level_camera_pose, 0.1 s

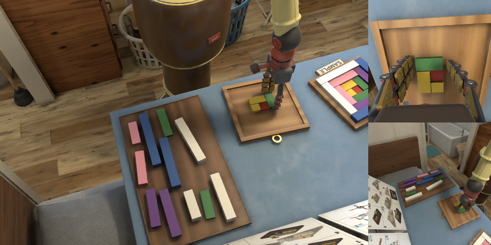R 246 1003 754, 0 100 0, 20 0 -98, 70. Camera 1046, -5 84 55, 100 6 0
R561751438500600500520500402070

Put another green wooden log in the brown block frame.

R561746438
